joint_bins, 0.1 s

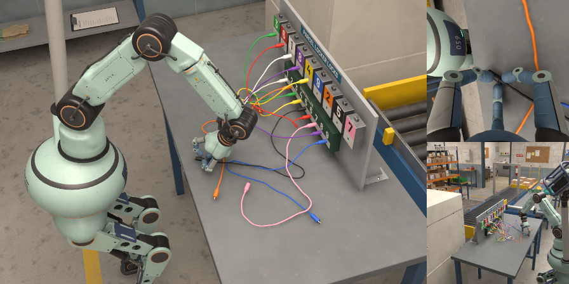R joints 30 32 103 12 72 4, 300 -152 861, -42 39 -82, 60 -56 -57, 17, tips 0 -17 132, 14 8 132, -14 8 132. Torso joints 218. Base. Camera 71 -1322 2088, 16 70 -70, 96 -28 -6

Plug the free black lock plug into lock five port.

128 129 128 128 127 128 30 128 128 128 128 128 128 128 128 128 128 128 128 128
